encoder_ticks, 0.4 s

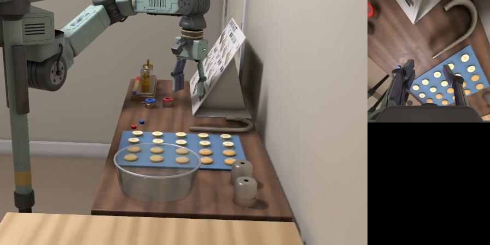R joints -30 113 74 110 63 96 78, 590 -217 131, 0 1 -100, 29 -96 -1, 66. Torso joints 618. Base. Camera -377 -1419 558, 59 74 -33, 79 -61 5
1709,3333,2895,3302,2765,3141,2937,66,618,0,0,2048

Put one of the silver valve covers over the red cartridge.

1929,3332,2942,3210,2791,3133,2758,66,618,0,0,2048
